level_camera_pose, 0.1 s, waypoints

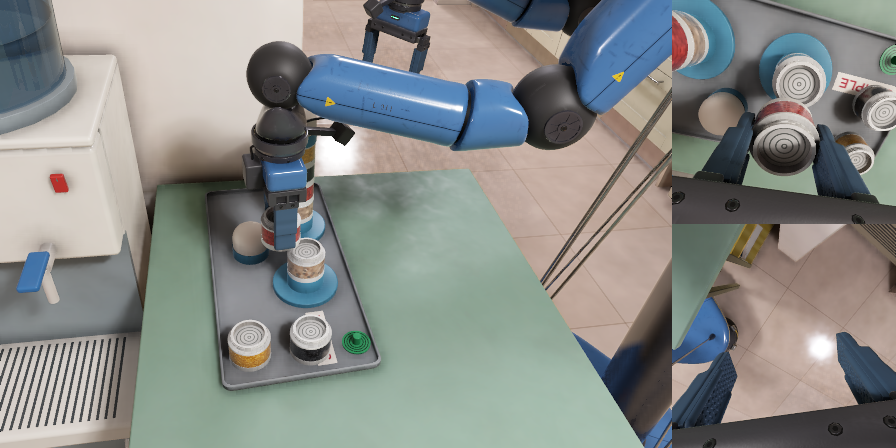R 134 468 1057, -9 100 -2, -82 -6 57, 94. L -49 507 610, 0 100 0, 28 0 -96, 54. Base. Camera 625, 4 63 77, 100 -6 0
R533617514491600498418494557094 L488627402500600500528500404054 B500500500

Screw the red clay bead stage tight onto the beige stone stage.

L494629403500600500568500427044 B500499500
